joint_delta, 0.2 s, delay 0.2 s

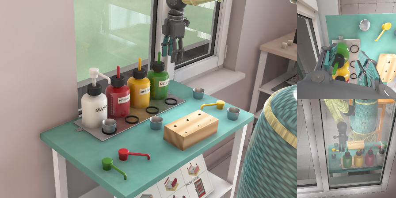R joints 134 23 34 81 -42 -70 125, 859 -209 193, 1 0 -100, -99 11 -1, 61. Torso joints 453. Camera -299 719 751, 72 -51 -46, -56 -83 5

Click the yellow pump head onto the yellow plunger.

R547565442616464555534493
